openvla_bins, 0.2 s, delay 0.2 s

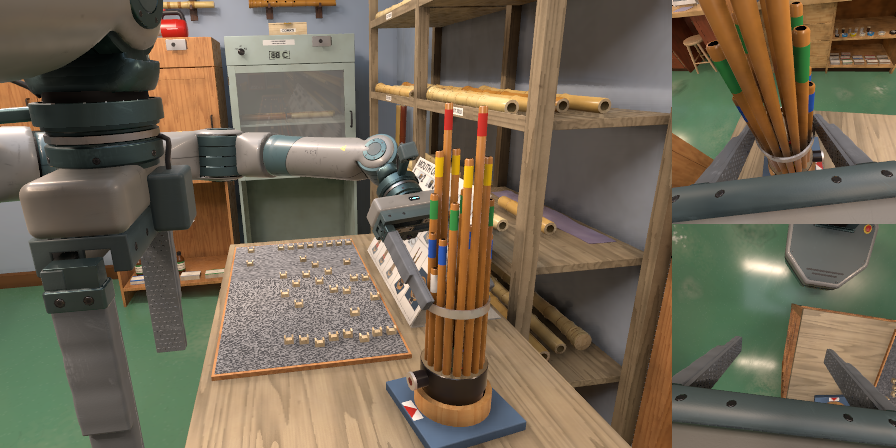R -133 118 331, 3 95 31, -14 -31 94, 128. L 166 93 639, 34 78 -53, -92 15 -36, 90. Base. Camera 489, -3 -95 -31

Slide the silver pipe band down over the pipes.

128 128 128 128 128 128 255 128 128 128 128 128 128 219 128 128 128
